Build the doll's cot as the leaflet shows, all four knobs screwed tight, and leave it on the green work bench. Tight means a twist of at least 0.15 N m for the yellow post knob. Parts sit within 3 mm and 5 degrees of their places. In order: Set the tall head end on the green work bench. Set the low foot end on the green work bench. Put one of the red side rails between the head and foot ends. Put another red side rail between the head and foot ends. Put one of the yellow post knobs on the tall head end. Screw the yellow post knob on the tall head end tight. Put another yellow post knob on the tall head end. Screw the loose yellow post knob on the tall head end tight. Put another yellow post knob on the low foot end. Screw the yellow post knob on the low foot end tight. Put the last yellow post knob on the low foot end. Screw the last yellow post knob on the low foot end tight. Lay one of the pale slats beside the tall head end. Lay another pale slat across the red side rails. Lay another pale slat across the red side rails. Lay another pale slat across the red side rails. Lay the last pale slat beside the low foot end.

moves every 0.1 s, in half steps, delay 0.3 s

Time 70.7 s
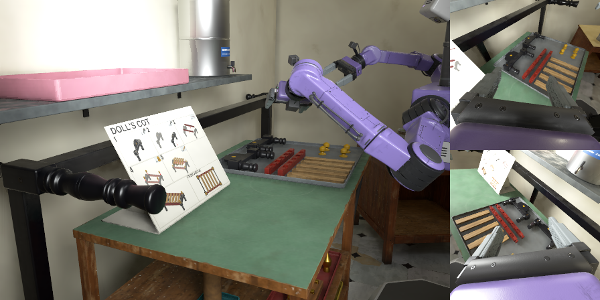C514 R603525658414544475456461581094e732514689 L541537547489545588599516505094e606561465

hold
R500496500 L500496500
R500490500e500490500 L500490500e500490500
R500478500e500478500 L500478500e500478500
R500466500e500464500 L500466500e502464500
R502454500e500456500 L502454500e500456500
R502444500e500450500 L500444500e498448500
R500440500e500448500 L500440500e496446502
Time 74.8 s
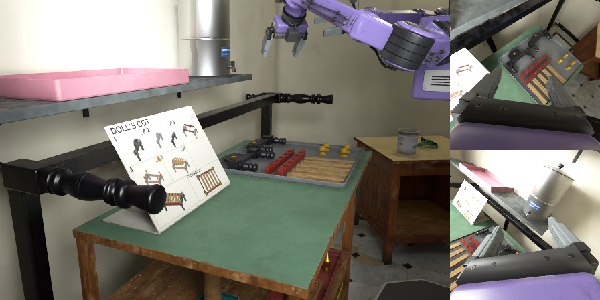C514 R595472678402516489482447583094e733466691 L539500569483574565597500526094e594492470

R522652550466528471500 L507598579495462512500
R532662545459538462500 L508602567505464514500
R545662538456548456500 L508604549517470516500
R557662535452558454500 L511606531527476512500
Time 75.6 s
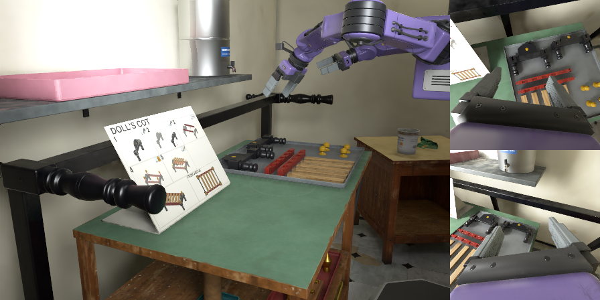C514 R605523696413545518513485598094e736487695 L541538597452576543572507569094e578482491

R540552504486530481500 L504504500504500500500
R518524502493514489500 L500500500
hold
hold
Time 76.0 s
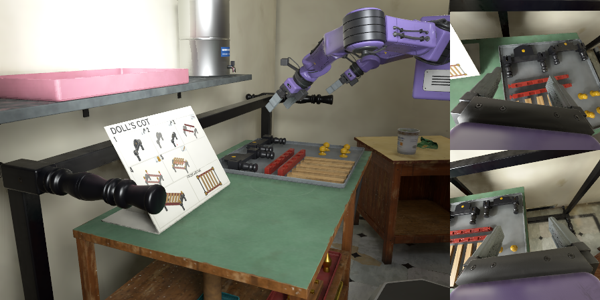C514 R618544699435568533545500589094e735488695 L543545597450571549570500571094e578485489

hold
hold
B500500502
B500500506
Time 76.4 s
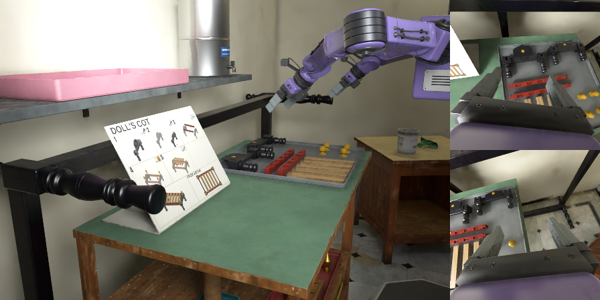C514 R620545700438571534548500588094e734488695 L543545597450571550570500571094e579485489

B500500512
B500500518
B500500524
L500500498 B500500530
B500500536
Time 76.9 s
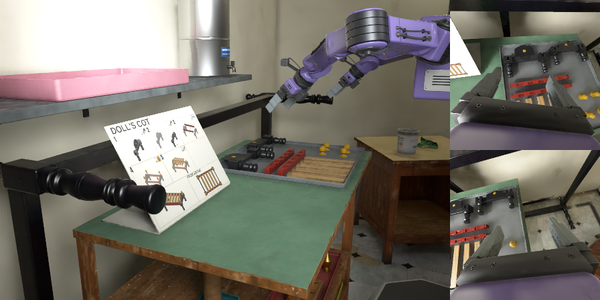C514 R617545699438571533547500588094e732488696 L542545595449571549569500572094e580485487

R498498498 L500500498 B500500541
B500500546
B500500552
L500500498 B500500557
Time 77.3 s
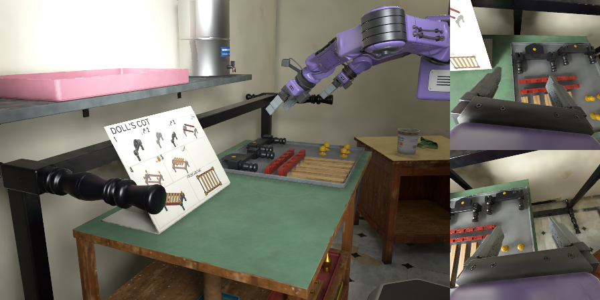C514 R604545690435571527538500593094e716488700 L540545579444571544562500579094e590485474

B500500561
R500500498 B500500564
B500500568
B500500572
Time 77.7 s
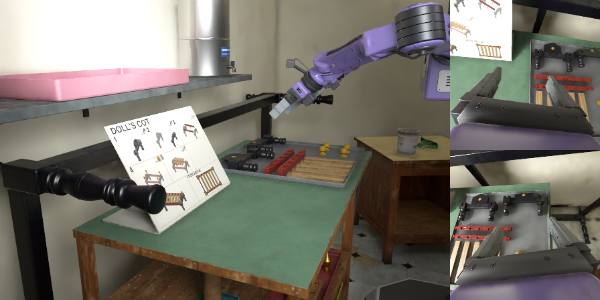C514 R588545677432571518525500597094e700488702 L539545558439571536550500586094e602485462

L500500498 B500500576
B500500578
B500500581
B500500583
